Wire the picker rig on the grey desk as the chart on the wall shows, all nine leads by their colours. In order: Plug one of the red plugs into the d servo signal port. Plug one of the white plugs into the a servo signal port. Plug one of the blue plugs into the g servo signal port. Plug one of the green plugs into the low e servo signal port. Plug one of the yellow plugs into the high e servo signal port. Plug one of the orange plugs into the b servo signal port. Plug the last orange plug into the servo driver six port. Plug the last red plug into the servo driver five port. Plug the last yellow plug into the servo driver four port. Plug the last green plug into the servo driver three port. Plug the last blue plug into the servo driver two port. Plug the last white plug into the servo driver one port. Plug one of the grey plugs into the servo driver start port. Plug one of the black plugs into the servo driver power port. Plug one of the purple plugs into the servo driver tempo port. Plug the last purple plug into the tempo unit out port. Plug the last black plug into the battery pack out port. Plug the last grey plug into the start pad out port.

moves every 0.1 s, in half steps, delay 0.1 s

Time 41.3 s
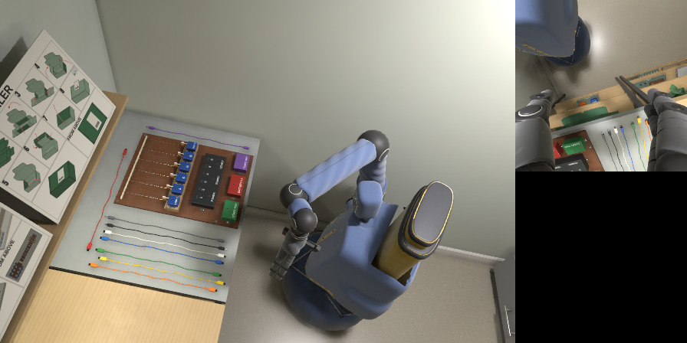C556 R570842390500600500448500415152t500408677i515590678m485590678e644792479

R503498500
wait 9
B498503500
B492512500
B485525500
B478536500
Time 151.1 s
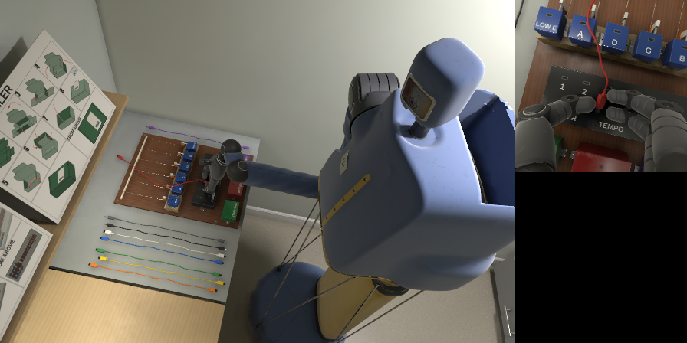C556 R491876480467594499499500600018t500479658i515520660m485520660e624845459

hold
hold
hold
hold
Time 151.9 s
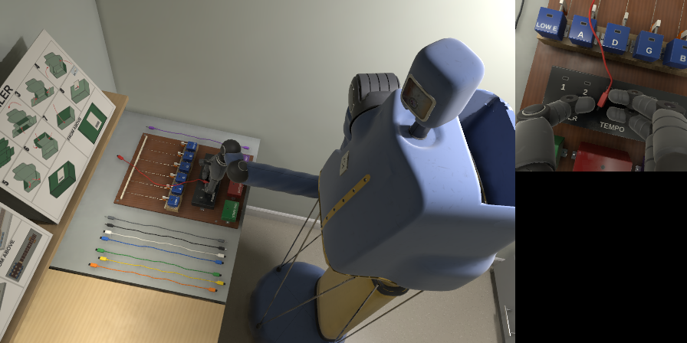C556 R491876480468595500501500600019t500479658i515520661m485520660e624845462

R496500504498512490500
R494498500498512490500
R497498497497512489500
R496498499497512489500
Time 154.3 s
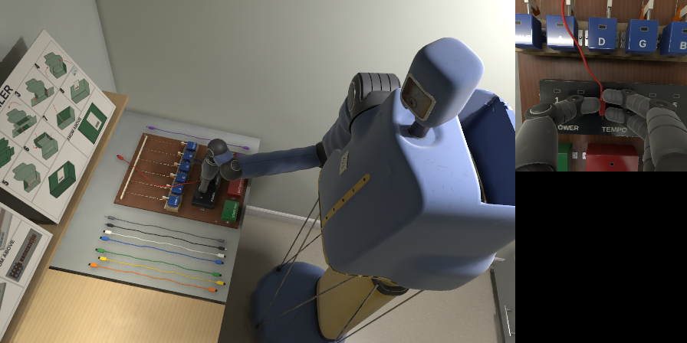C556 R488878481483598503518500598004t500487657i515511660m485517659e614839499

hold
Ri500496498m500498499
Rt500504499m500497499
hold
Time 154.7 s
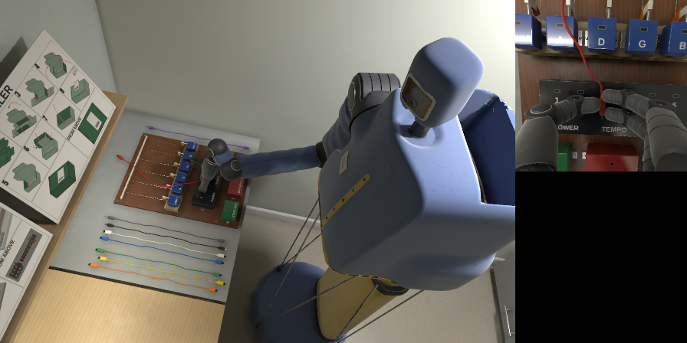C556 R488878481483598503518500598004t500488658i515511660m485517659e614839499

Rt500504498
R501494499t500502499m500499499
R501488499
R503482497
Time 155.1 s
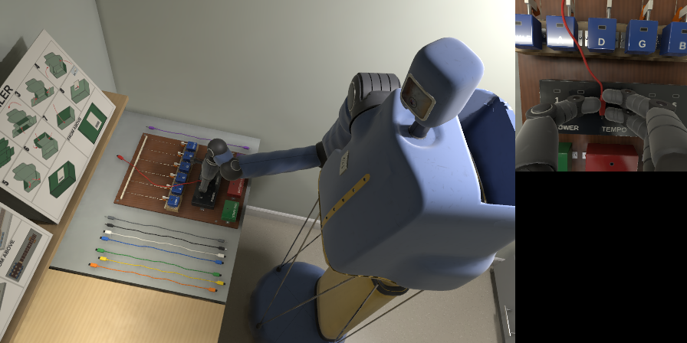C556 R488878482483598503518500598003t500488658i515511660m485517659e613838500

R503482497m500498499e494492521
R501488499e495496514
Re497500500
hold
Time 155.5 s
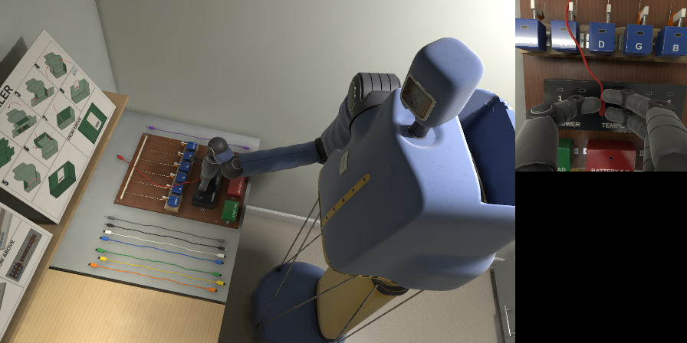C556 R488875482483598503518500598004t500488658i515511660m485517659e612837503

hold
R499484499500500503500
R497470500502500507500
R494458503502500510500
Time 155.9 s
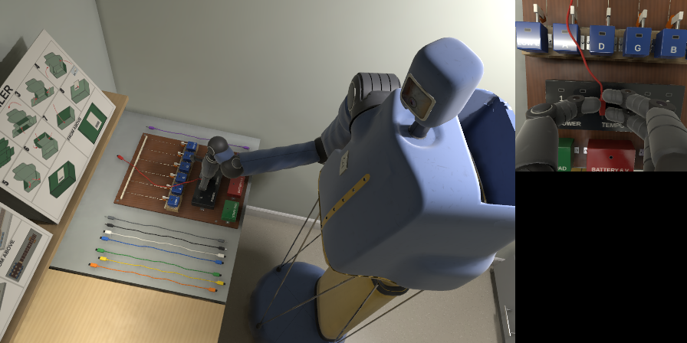C556 R488872482480598503518500598004t500488658i515511660m485517659e612837504

R492450506502500513500
R491444510503500514500
R489442515503500514500
R491444522502500513500
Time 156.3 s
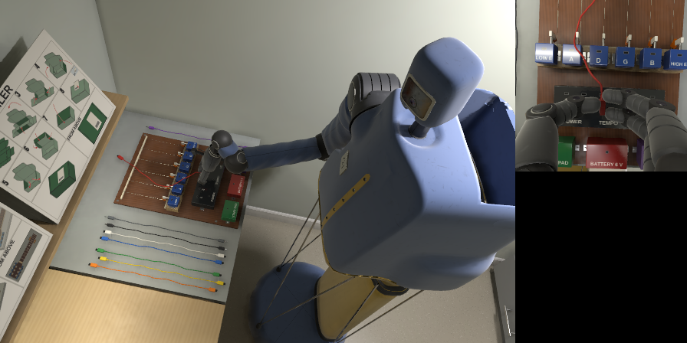C556 R485861484471596505518500598004t500488658i515511660m485517659e613835508

R491448527502500513500
R496460531e500498506
R500474533
R504486528e505504491
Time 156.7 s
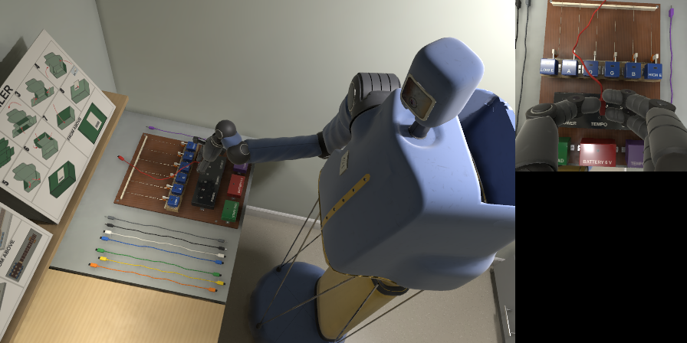C556 R484853491466594506518501598004t500488658i515511660m485517659e613834510

R506494520e512510475
hold
R503498500
hold
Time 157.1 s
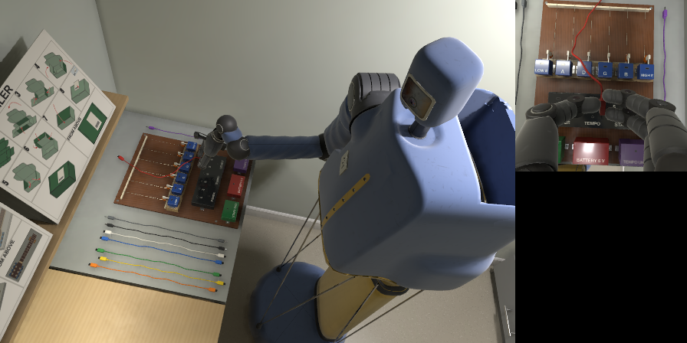C556 R484853494466594506518501598004t500488658i515511660m485517659e615835507

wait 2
R499496499 B499500500
R496496499 B498501500
R493496499 B496501500
R490496499 B494501500
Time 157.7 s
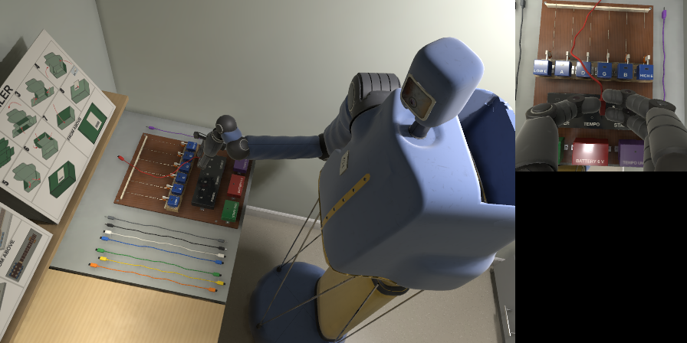C556 R484853494466594506518501598004t500488658i515511660m485517659e615836507

R487496502 B492502500
R485496502 B491503500
R482496502 B490503499
R478496504 B489503499
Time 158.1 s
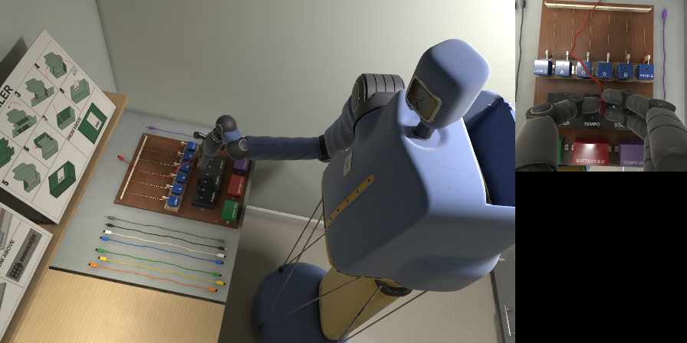C556 R484853494466594506518501598004t500488658i515511660m485517659e615836504

R475496504 B487503500
R472496504 B486504500
R472496504 B485504499
R472496504 B485504499
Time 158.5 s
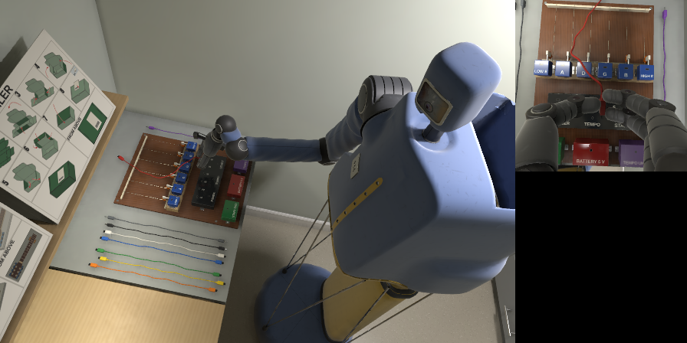C556 R484853494466594506518501598004t500488658i515511660m485517659e615837501

R470498505 B484504500
R469498507 B484504500
R468496506 B484504499
R469496507e465502484 B484504499
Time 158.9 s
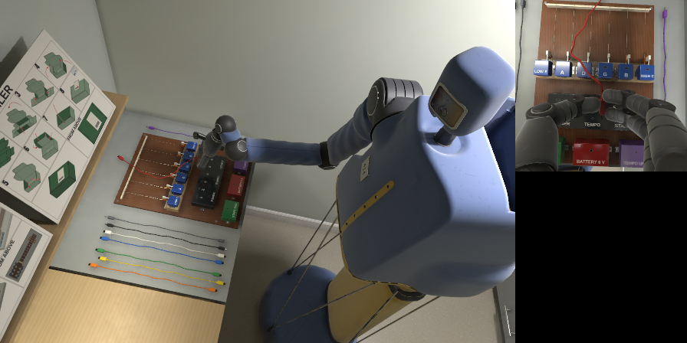C556 R484853494466594506518501598004t500488658i515511660m485517659e615838496

R469494504e465502484 B484504500
R472496504e468502481 B484504500
R472496504e469502480 B485504499
R475496507e471502481 B486504499
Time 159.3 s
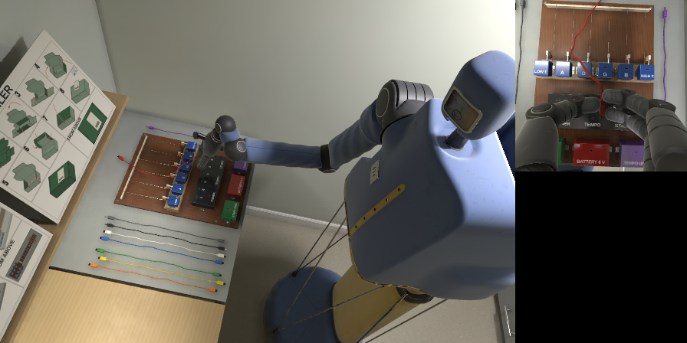C556 R484853494466594506519501598004t500488658i515511660m485517659e615837492

R476496505e474502481 B487504500
R478496504e475502483 B488503500
R482496502e477502484 B490502500
R485496502e481502485 B491502500
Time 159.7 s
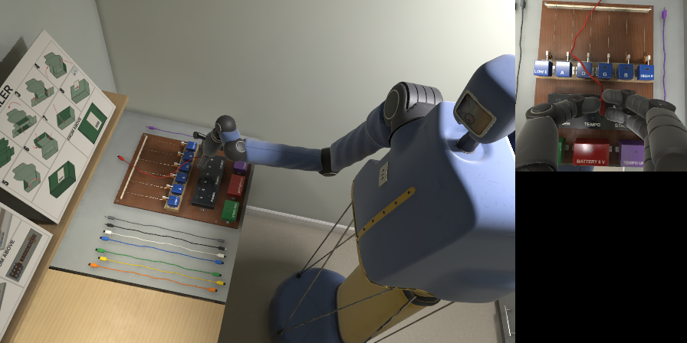C556 R484853494466594506519500598004t500488658i515511660m485517659e616838488

R486496501e482500487 B493502499
R492496500501498501500e487500488 B494502499
R494496500 B496501500
hold
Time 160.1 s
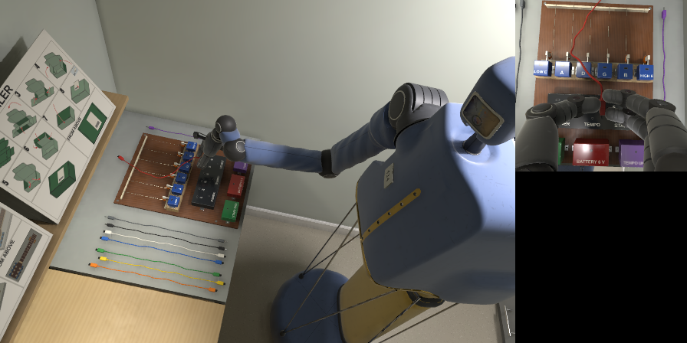C556 R484853494466594506518500598004t500488658i515511660m485517659e616837486

hold
hold
hold
R503496497
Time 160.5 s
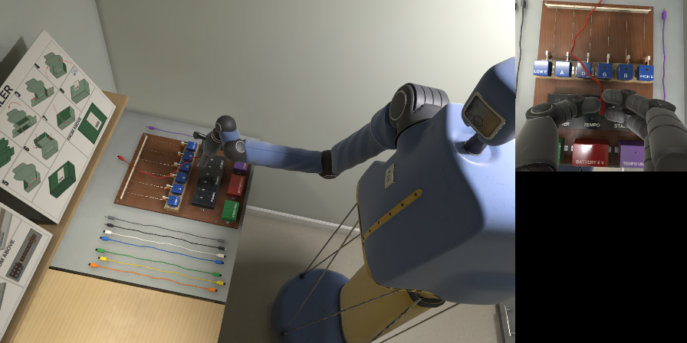C556 R484853494466594506518500598004t500488658i515511660m485517659e616837486

hold
hold
R511502494
R519508491500500497500
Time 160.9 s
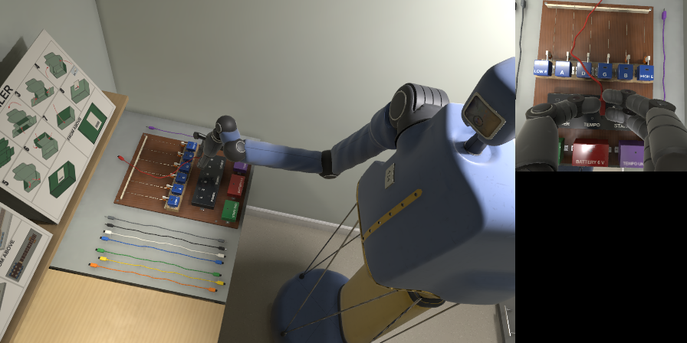C556 R484853494466594506518500598004t500488658i515511660m485517659e616837486

R526514486500500494500
R531516485500500494500
R536522482498500493500
R536528479498500493500
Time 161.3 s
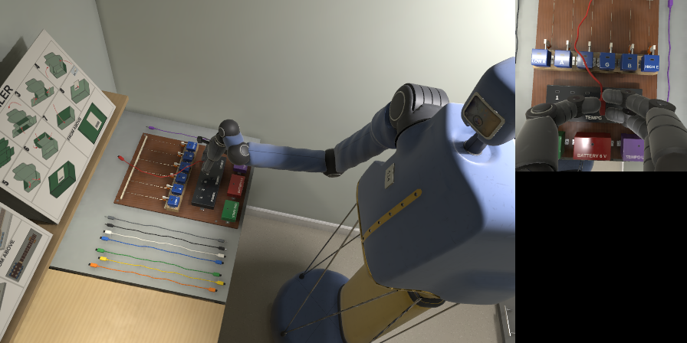C556 R491858491470595506518500598004t500488658i515511660m485517659e622837489

R530534482498500493500
R522538482498500493500
R511542485498500493500
R498542487498500493500
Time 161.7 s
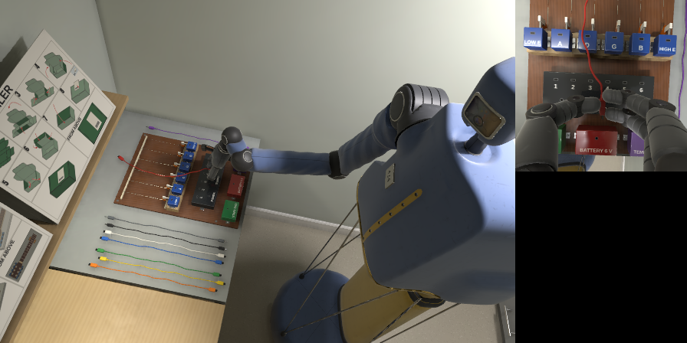C556 R495867488475597504518500598004t500488658i515511660m485517659e625839485

R488536492498500493500
R483528495500500494500
R484522499
R490516499500500497500
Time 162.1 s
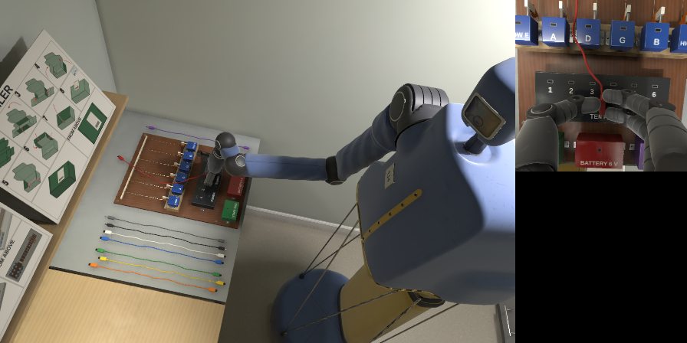C556 R492874487479598504518500598004t500488658i515511660m485517659e621840479

R496506496
hold
hold
hold
hold
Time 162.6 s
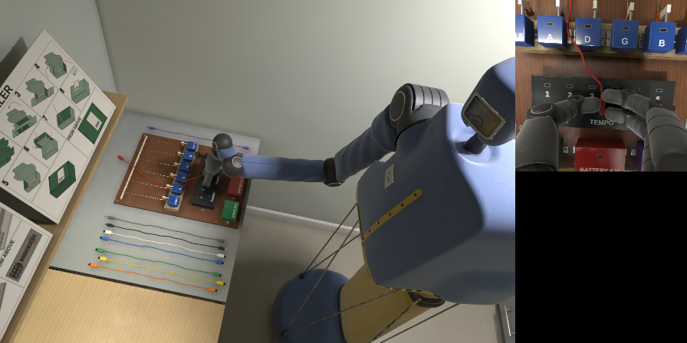C556 R491875487480598503518500598004t500488658i515511660m485517659e620840479

R495498487504500498500
R491498475507500495500
R489498471510500493500
R490498472508500491500i500495496
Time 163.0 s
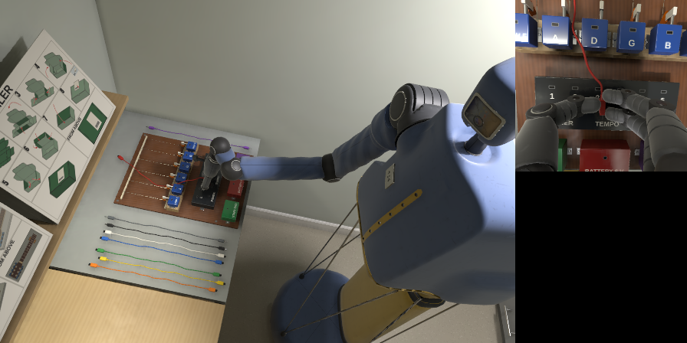C556 R490876483483598508518495598004t500488658i515511660m485517659e617837486

R490498472507500493500i500494496m500497499e463478543
R492498471505500494500t500503499
R494496480503500497500
hold
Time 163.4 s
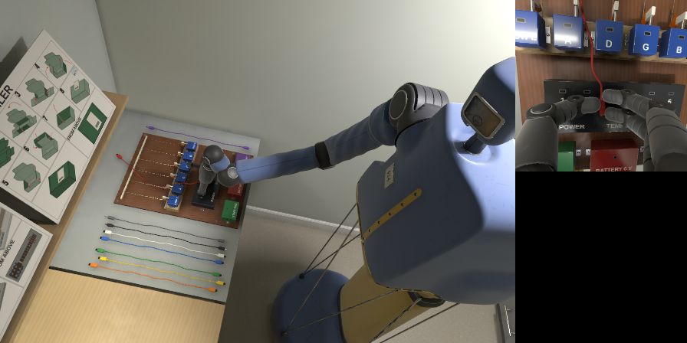C556 R488876478488598513518489598003t500488658i515511660m485517659e611833495

Rt500502499i500495497m500498499
Rt500501500m500499500
R503496497
hold
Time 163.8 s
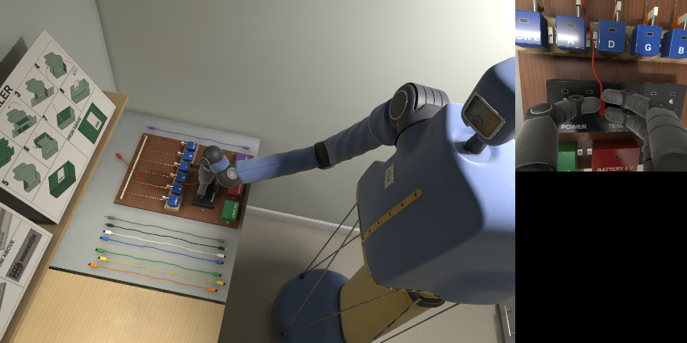C556 R488876478488598512518490598004t500487658i515511660m485517660e611833494

Ri500496497
hold
hold
R501496499
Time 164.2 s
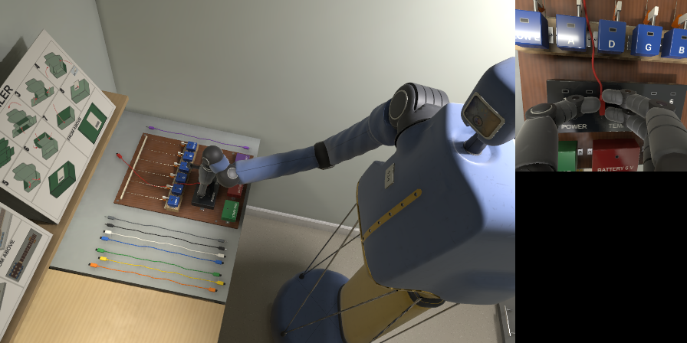C556 R488876478488598512518490598004t500487658i515511660m485517660e611833494

R501498499
R501500499
R501502499
R501504499
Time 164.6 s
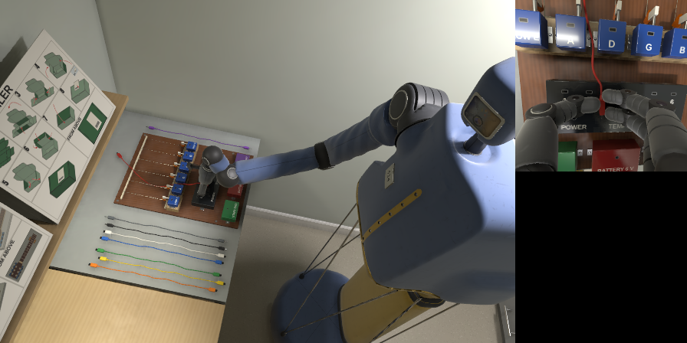C556 R488877478488598512518490598004t500487658i515511660m485517660e611834494

R503504497
R503504497
R501502499
R501502499
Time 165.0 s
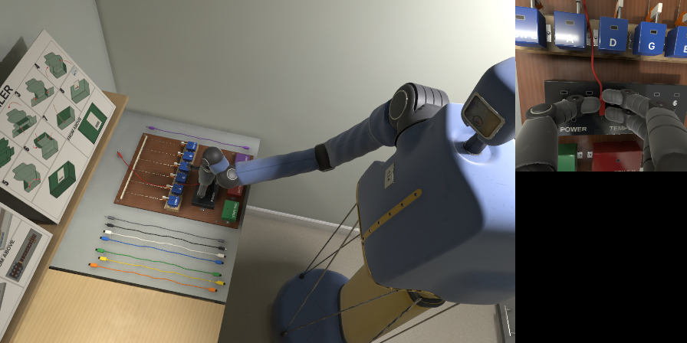C556 R488878478488598512518490598004t500487658i515510660m485517660e611834492

R501496499
hold
hold
hold
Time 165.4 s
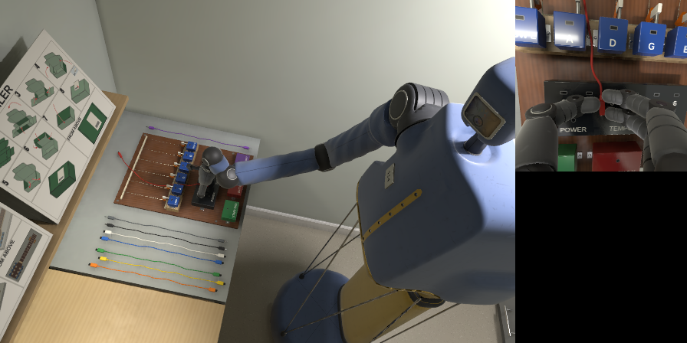C556 R487878478488598512518490598004t500487659i515510659m485517660e611834492

R503496497
hold
Ri500498499
R501496499501500499500t500501500i500499500m500499500
R501494499t500499500i500501500m500501500
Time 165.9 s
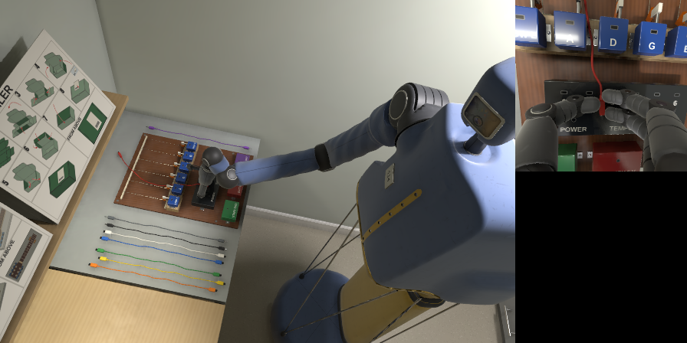C556 R488878478488598512518490598004t500487659i515511660m485517660e611834493

Rt500497500i500503500m500503500
R503494497t500496500i500504500m500504500
R503494497t500493500i500507500m500506500
R501494499i500507500m500503500
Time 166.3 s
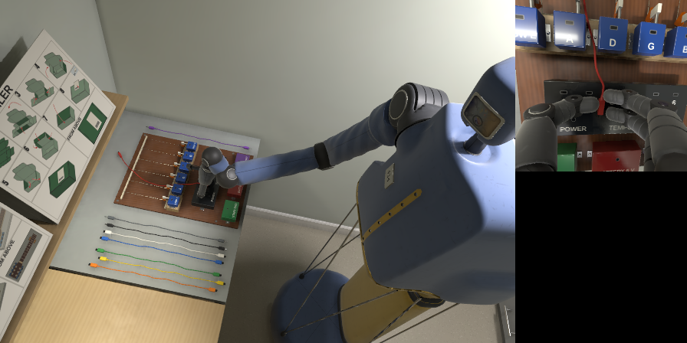C556 R488878478488598513518489598011t500484659i515514660m485520660e611833494

Rt500496500m500499500
hold
hold
hold
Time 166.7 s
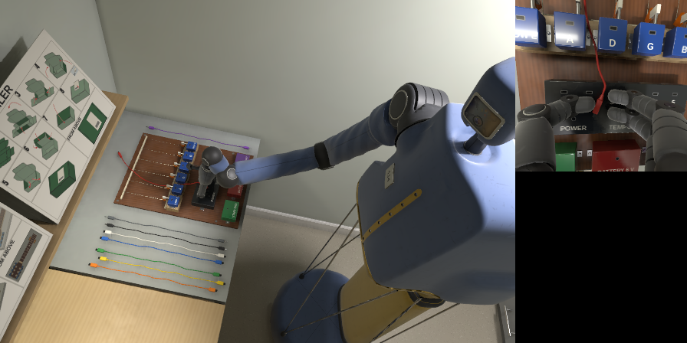C556 R488877478488598513518489598019t500479659i515520660m485521660e611833494

hold
R501490499500504500500
R501486499497510497500
R500486497493518496500
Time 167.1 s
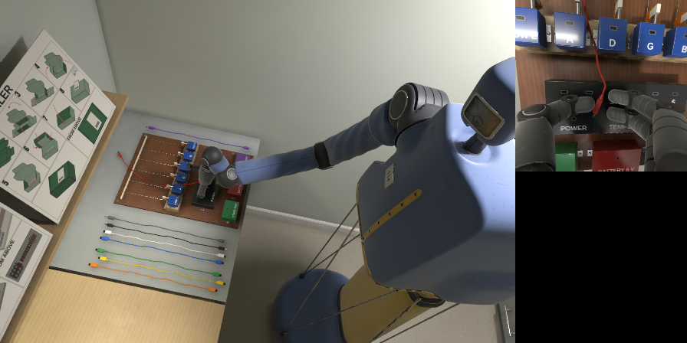C556 R488876478489599513520490597019t500479659i515520660m485520660e609833496

R500490497488526492500
R500492497487530491500e478500485
R499496499487532491500e486506471
R501502499488530492500e493512461
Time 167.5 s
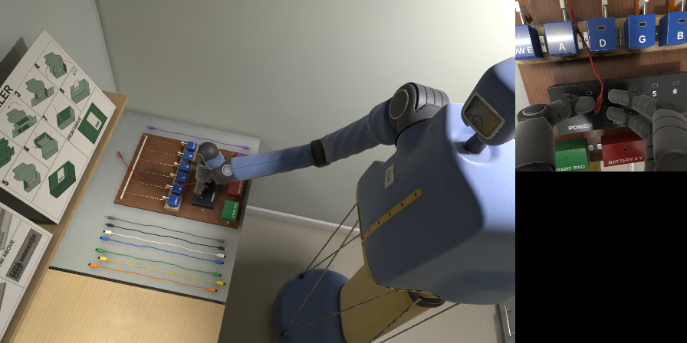C556 R487875478496600506538496592019t500479659i515520660m485520660e606832493

R501502499491524495500e496514461
R501500499496514496500
hold
hold
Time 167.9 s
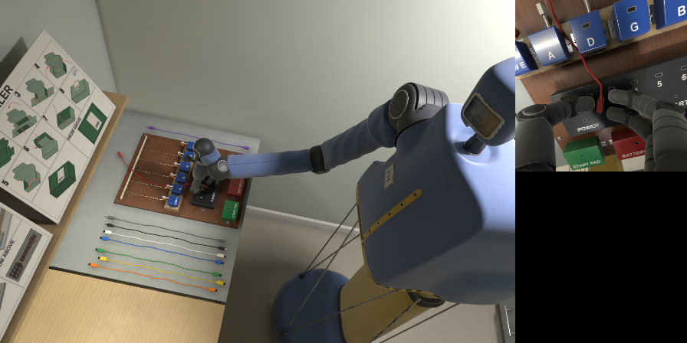C556 R487876478501600500551499586019t500479659i515520660m485520660e605834489

hold
hold
R501500499e504506481
R500502500e506510473
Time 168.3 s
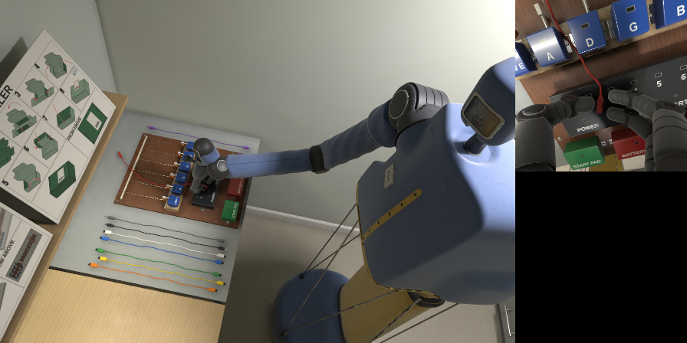C556 R487876478501600501551499586019t500479659i515520660m485520660e605834488

R500504497e505510472
R500504497e503508476
R501504499e502506483
R504504498e502504489
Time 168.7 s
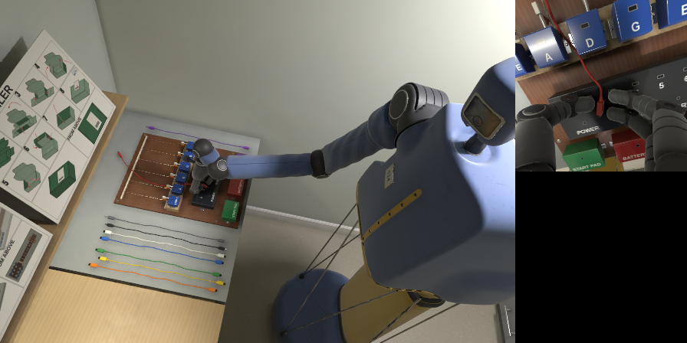C556 R487878478501600501551499586019t500479659i515520660m485520660e607836484

R507504495e502504491
R507506495e502502491
R507506495e502502491
R501496499e497502494
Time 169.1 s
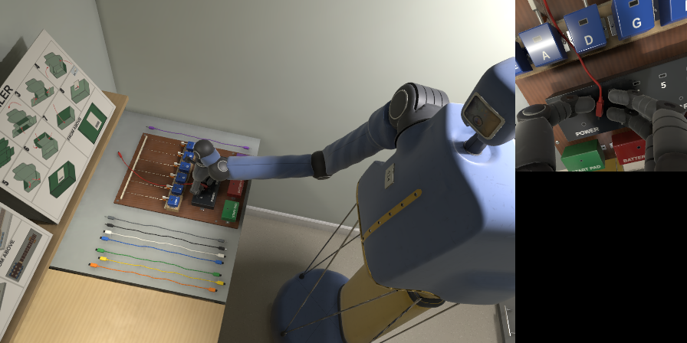C556 R488879478500600501551499586018t500479658i515520659m485520660e607836483

Rt500499501e496502496
hold
hold
hold
hold
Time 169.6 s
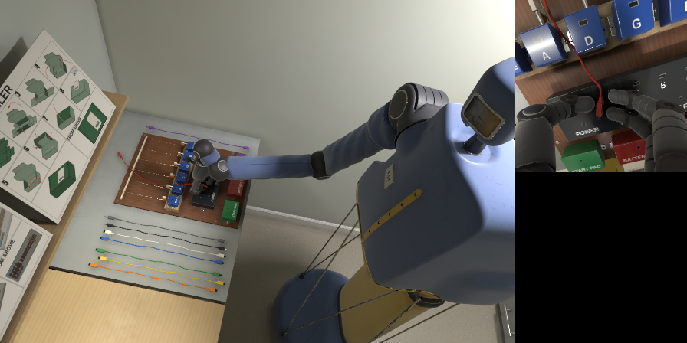C556 R487879478501600501551499586019t500478659i515520660m485520660e607836483

R500498497499500501500t500505500i500496500m500495500
hold
Rt500505500i500495500m500495500
R503500497t500504500i500495500m500495500
Ri500496500m500495500
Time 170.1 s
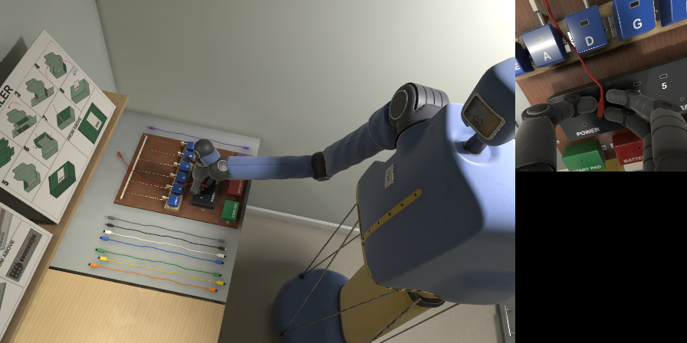C556 R487879478500600500551500586009t500484659i515515660m485515660e607837482

Rt500503500i500496500m500495500
R501500499t500498500i500495500m500501500
Rt500500499i500499500m500499500
R501502499t500503499i500498499m500497499
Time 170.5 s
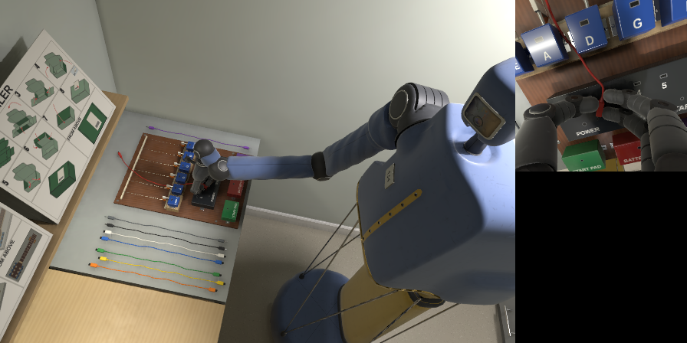C556 R487879478500600500551500586005t500484658i515511660m485512660e607837482

Rt500505497i500498498m500495498
R501498499t500505498
R501492499i500497499
R503486497
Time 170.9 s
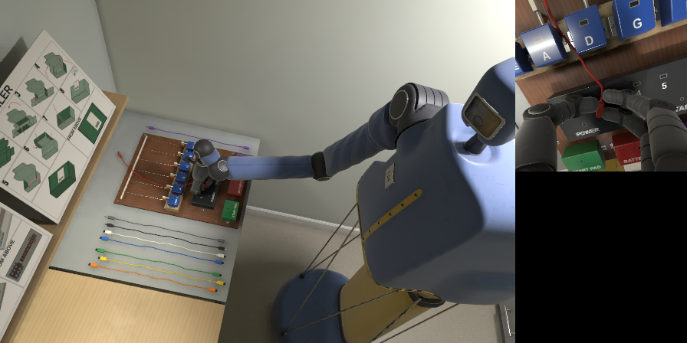C556 R487879478500600500551500586003t500486658i515511659m485511660e607836483

R503480497i500498499m500497499
R503476497t500503499i500498499
R501474499
R501482499
